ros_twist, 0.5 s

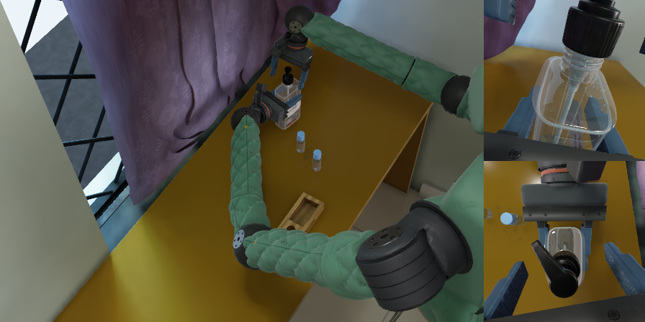R 894 -127 211, -5 26 -96, 93 36 5, 88. L 897 -146 125, 15 -97 -21, -99 -16 0, 49. Base. Camera -254 763 1860, 49 -30 -82, -58 -81 -5

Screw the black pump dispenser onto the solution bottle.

right_twist: {linear: {x: 0.002, y: -0.005, z: -0.002}, angular: {x: -0.43, y: -0.13, z: 0.37}}
right_gripper: {position: 0.088}
left_twist: {linear: {x: 0.000, y: 0.000, z: 0.000}, angular: {x: 0.00, y: 0.00, z: 0.00}}
left_gripper: {position: 0.040}
cmd_vel: {linear: {x: 0.000, y: 0.000}, angular: {z: 0.000}}
